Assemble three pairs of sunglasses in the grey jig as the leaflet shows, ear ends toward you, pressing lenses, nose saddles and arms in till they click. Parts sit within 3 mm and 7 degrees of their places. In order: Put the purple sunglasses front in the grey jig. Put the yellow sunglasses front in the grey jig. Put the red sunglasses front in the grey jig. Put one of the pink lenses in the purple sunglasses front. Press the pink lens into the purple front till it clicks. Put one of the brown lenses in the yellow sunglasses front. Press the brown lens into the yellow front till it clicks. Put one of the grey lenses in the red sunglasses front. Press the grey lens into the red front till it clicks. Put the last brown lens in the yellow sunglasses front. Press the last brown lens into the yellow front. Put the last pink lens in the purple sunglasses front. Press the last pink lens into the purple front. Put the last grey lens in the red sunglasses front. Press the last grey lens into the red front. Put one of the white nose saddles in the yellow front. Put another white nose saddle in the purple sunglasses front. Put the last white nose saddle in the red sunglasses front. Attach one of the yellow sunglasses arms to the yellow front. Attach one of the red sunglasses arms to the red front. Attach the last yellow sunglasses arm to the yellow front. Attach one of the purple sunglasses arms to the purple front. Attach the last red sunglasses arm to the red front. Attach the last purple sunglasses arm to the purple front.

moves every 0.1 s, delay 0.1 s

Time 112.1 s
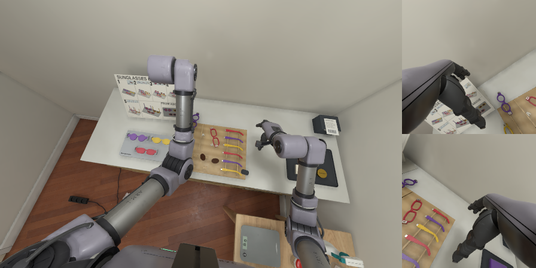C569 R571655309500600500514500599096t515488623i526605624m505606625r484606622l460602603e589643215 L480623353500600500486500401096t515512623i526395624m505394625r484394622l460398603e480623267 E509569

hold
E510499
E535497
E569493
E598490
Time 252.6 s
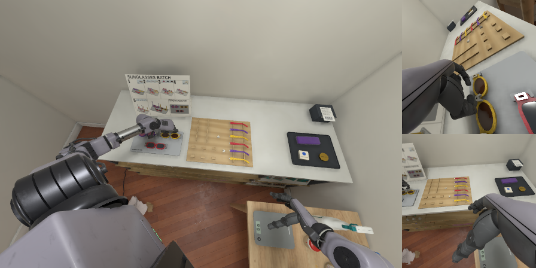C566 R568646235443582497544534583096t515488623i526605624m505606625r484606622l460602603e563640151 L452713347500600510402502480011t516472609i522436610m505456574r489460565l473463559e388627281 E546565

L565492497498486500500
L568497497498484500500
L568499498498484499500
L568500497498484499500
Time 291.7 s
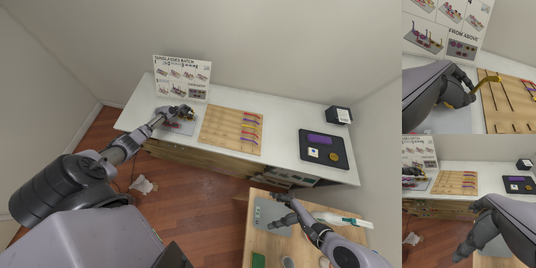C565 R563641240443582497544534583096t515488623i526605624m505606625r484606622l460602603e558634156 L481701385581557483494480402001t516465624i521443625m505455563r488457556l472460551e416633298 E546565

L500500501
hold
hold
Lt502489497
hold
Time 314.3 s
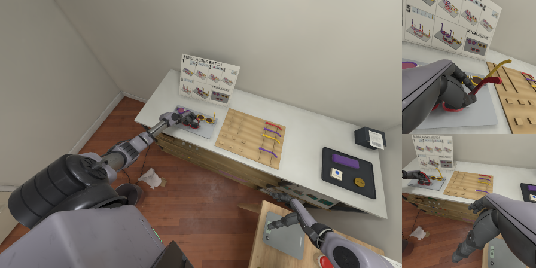C565 R569645240443582496544534583096t515488623i526605624m505606625r484606622l460602603e564638156 L495707368577557472480481404002t515467624i521445625m505455563r488457556l472460551e420641290 E546565

hold
hold
hold
L499502500t504481494i499518492m500500501
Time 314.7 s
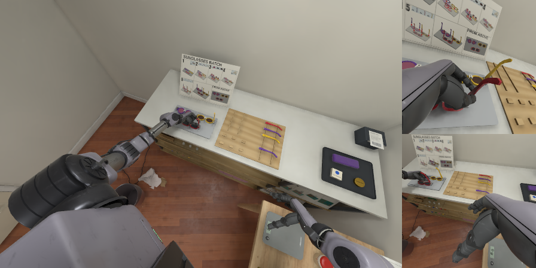C565 R569645240443582496544534583096t515488623i526605624m505606625r484606622l460602603e564638156 L495708368577557472480481404002t514467624i521445625m505455563r488457556l472460551e421642290 E546565

L499503500t505473490i498525487
L500504500t505473489i498526486
L500504499
L500505498m500500499
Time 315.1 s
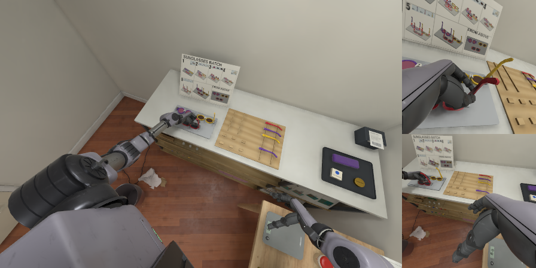C565 R569645240443582496544534583096t515488623i526605624m505606625r484606622l460602603e564638156 L495709368577557472480481404000t514466624i521445625m505455563r488457556l472460551e421642290 E546565

L499507497500500501500
L499508496
L498509496
L498509496
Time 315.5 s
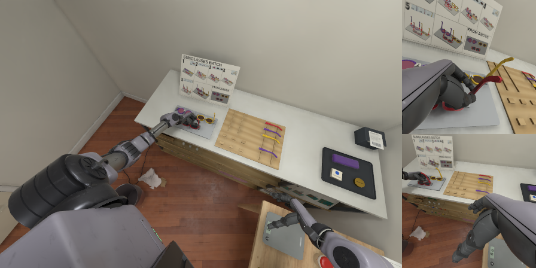C565 R569645240443582496544534583096t515488623i526605624m505606625r484606622l460602603e564639155 L495709368577557472480481404001t515466624i521445625m505455563r488457556l472460551e422642290 E546565

hold
L498505496
L499503497
L499501499
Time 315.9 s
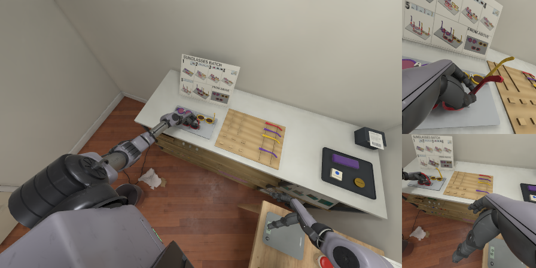C565 R569645240443582496544534583096t515488623i526605624m505606625r484606622l460602603e564639155 L495710368577557472480481404001t515466624i521445625m505455563r488457556l472460551e422642290 E546565

L499499499
hold
L499500500
hold
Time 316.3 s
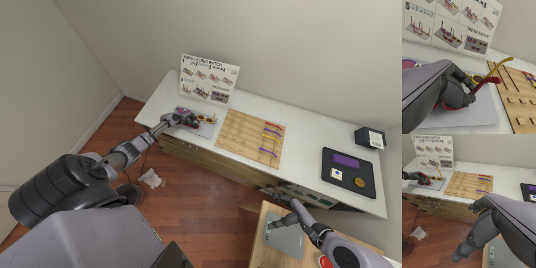C565 R569645240443582496544534583096t515488623i526605624m505606625r484606622l460602603e564638156 L495709367577557472480481404000t514466624i521445625m505455563r488457556l472460551e422642290 E546565

hold
Lt504478492i498521490
L499499500t501492498i499508497
Lt500501500i500499500
hold
L500499500
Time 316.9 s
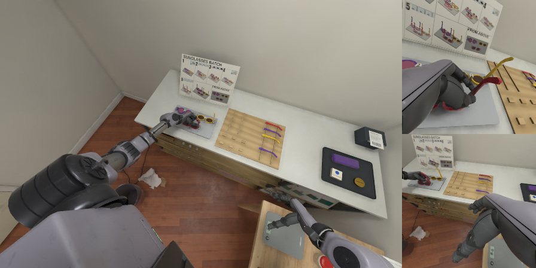C565 R569645240443582496544534583096t515488623i526605624m505606625r484606622l460602603e564638156 L495709367577558472480481404003t514467624i521443626m505455563r488457556l472460551e421642290 E546565

Lt500500499i500500499
Lt500502500i500498500
Lt501506500i501492500m500501503r500501502l500501502
Lt501506500i501492500m500501506r500501505l500502505
